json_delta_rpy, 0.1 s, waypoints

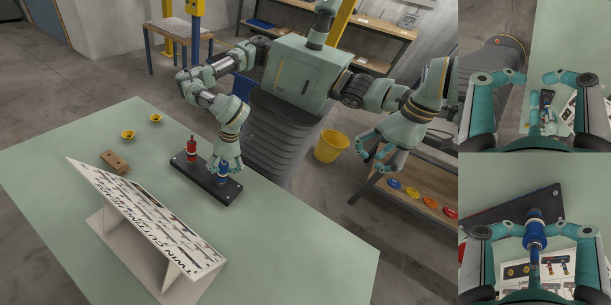R 501 -12 116, 0 0 -100, 75 66 0, 29, tips 0 -23 132, 20 11 132, -19 11 132. L 344 350 315, 0 -1 -100, 76 65 -1, 29, tips 0 22 133, 19 -11 132, -20 -11 132. Base. Camera 915 238 685, -61 -35 -71, -60 79 13

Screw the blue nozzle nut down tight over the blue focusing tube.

{"right": {"position": {"x": -0.6, "y": -0.2, "z": 1.2}, "rotation": {"roll": 0.0, "pitch": -0.2, "yaw": 0.3}, "grip": 0.10, "thumb": {"thumb_x": 0.0, "thumb_y": 1.5, "thumb_z": -1.0}, "index": {"index_x": -2.5, "index_y": -1.5, "index_z": -1.5}, "middle": {"middle_x": 2.5, "middle_y": -2.0, "middle_z": -1.5}}, "left": {"position": {"x": -0.2, "y": -0.3, "z": 0.1}, "rotation": {"roll": 0.2, "pitch": 0.1, "yaw": 0.5}, "thumb": {"thumb_x": 0.0, "thumb_y": -0.1, "thumb_z": 0.0}, "index": {"index_x": 0.0, "index_y": -0.1, "index_z": -0.1}, "middle": {"middle_x": -0.2, "middle_y": 0.5, "middle_z": 0.0}}}
